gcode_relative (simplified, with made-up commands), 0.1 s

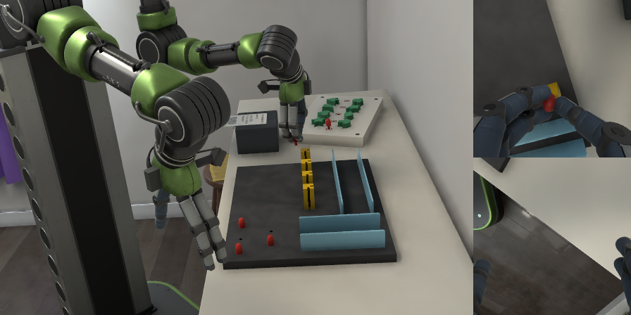R 665 -124 174, 0 0 -100, 100 0 0, 126, tips 0 -75 146, 12 74 147, -12 74 147. L 401 362 108, 1 -2 -100, -38 92 -2, 1, tips 0 10 145, 12 -10 146, -12 -7 146. Base. Camera 1334 -499 656, -73 53 -42, 63 77 -11

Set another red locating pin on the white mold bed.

T2 G91 G1 X-11.7 Y25.8 Z1.2 A0.0 B-0.1 C1.9 S0.0
